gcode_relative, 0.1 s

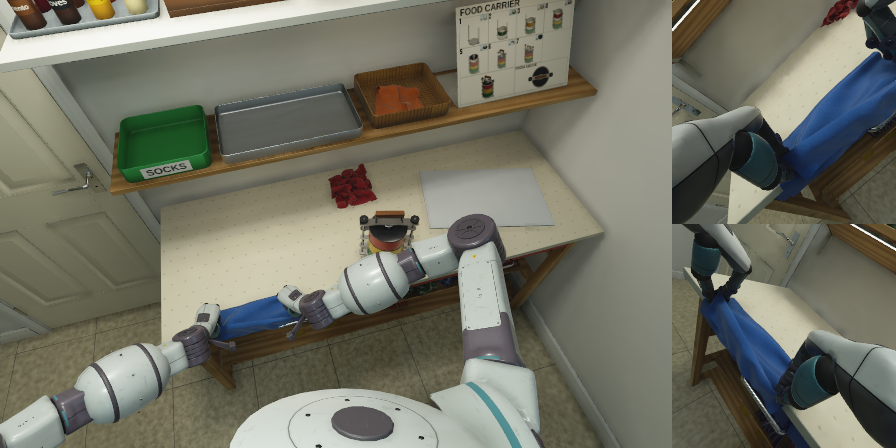R 582 48 832, 6 2 -100, 91 42 6, 0, tips 18 47 155, 27 59 153, 6 61 154. L 596 305 830, 8 12 -99, -99 15 -6, 0, tips 22 -45 154, 32 -63 155, 6 -59 153. Base. Camera 49 21 2036, 56 -14 -81, -27 -96 -2

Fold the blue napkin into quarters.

T1 G91 G1 X0.0 Y0.0 Z0.0 A0.0 B0.0 C0.0 S0.6
